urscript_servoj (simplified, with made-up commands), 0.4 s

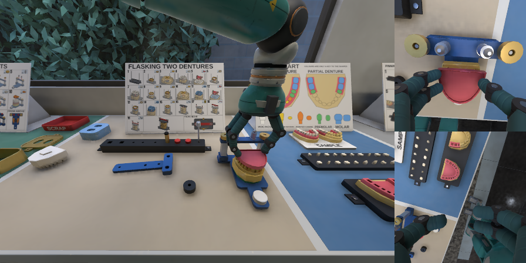R joints 67 100 -49 124 -74 90 22, 333 -360 1041, 0 0 -100, -93 -36 0, 34, tips 0 -27 130, 12 25 130, -12 25 131. L joints 98 5 -86 55 -84 79 -20, 462 -131 884, -2 0 -100, 2 -100 0, 53, tips 0 35 145, 12 -36 146, -12 -34 147. Torso joints 485. Base. Head 0 28. Camera 199 0 1069, 88 0 -47, 0 -100 0
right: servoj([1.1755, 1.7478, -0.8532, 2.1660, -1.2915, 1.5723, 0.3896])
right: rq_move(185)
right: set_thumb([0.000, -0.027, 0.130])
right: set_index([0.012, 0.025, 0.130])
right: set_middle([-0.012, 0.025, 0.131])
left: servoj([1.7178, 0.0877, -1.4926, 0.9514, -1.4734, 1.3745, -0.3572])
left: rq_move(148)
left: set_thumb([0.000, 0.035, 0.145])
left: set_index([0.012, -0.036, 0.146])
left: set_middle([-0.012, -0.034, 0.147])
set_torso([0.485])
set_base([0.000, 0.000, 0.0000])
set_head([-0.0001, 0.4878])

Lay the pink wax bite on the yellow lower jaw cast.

right: set_thumb([0.000, -0.026, 0.130])
left: servoj([1.7063, 0.0862, -1.4975, 0.9503, -1.4784, 1.3627, -0.3556])
left: rq_move(177)
left: set_thumb([0.000, 0.026, 0.143])
left: set_index([0.012, -0.029, 0.146])
left: set_middle([-0.012, -0.026, 0.145])
set_base([0.000, 0.000, 0.0001])
